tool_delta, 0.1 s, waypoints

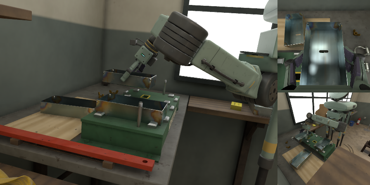R -31 148 904, -53 83 16, 29 0 96, 99. Base. Camera 289, 2 23 97, 100 -9 0

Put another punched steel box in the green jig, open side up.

R435517448500499502484 B500500500
